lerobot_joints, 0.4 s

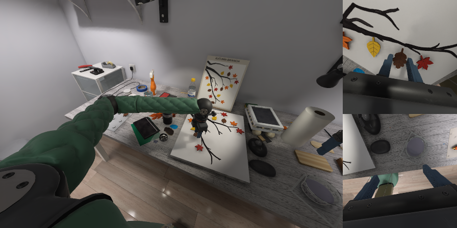R joints 125 83 -117 133 98 -93 50, 523 -424 1040, 0 0 -100, 0 -100 0, 110. L joints 68 36 -81 116 72 -94 18, 642 48 822, 0 0 -100, -87 -50 0, 35. Torso joints 630. Base. Head 21 41. Camera 140 27 1398, 70 27 -66, 35 -93 0
{"right_j1.pos": 125.3, "right_j2.pos": 82.9, "right_j3.pos": -117.4, "right_j4.pos": 133.1, "right_j5.pos": 97.8, "right_j6.pos": -92.7, "right_j7.pos": 49.5, "right_grip.pos": 100, "left_j1.pos": 68.0, "left_j2.pos": 36.0, "left_j3.pos": -81.1, "left_j4.pos": 116.2, "left_j5.pos": 71.6, "left_j6.pos": -93.6, "left_j7.pos": 18.1, "left_grip.pos": 31, "t1.pos": 630.4, "forward.pos": 0.0, "left.pos": 0.0, "turn_left.pos": 0.0, "pan.pos": 20.8, "tilt.pos": 40.7}

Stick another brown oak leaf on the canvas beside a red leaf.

{"right_j1.pos": 125.3, "right_j2.pos": 82.9, "right_j3.pos": -117.4, "right_j4.pos": 133.1, "right_j5.pos": 97.8, "right_j6.pos": -92.7, "right_j7.pos": 49.5, "right_grip.pos": 100, "left_j1.pos": 66.8, "left_j2.pos": 36.0, "left_j3.pos": -81.9, "left_j4.pos": 115.4, "left_j5.pos": 70.1, "left_j6.pos": -92.5, "left_j7.pos": 17.4, "left_grip.pos": 22, "t1.pos": 630.4, "forward.pos": 0.0, "left.pos": 0.0, "turn_left.pos": 0.0, "pan.pos": 20.7, "tilt.pos": 40.7}
